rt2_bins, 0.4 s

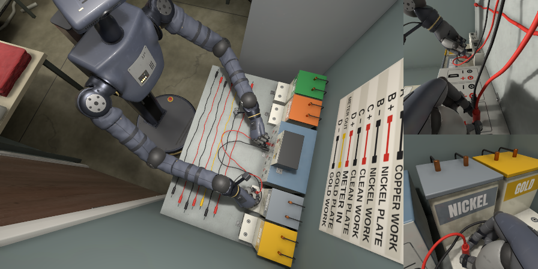R 763 -208 54, 35 48 -80, 82 -57 2, 0, tips 17 37 124, 17 60 125, 7 45 65, -10 42 58, -22 41 52. L 711 28 62, 84 -3 -55, -10 97 -21, 2, tips 18 -35 124, 16 -58 126, 7 -46 62, -10 -43 56, -22 -42 51. Base. Camera 573 -275 975, -17 20 -97, 88 48 -5

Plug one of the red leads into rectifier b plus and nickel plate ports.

0 129 128 145 128 130 128 234 127 118 130 127 136 130 127 128 131 128 128 132 129 126 132 111 125 127 128 130 137 235 128 131 128 128 125 128 128 128 128 128 128 128 128 128 128 128 128 128
